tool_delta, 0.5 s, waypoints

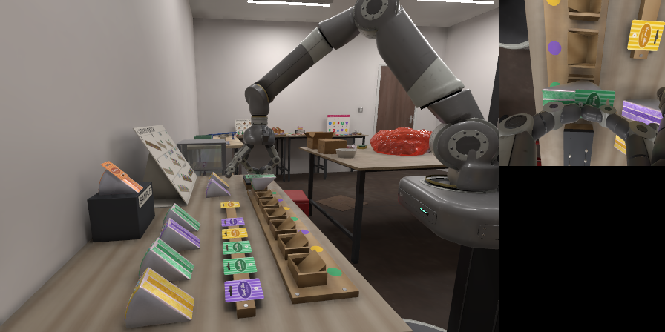R 32 199 889, -1 100 -1, -99 -2 -13, 0, tips 0 -13 158, 30 113 166, 0 8 160, -30 114 166. Base. Camera 1071, 0 19 98, 100 1 0

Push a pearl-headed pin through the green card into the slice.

R500500505t500501500i500501500m500499500r500499500
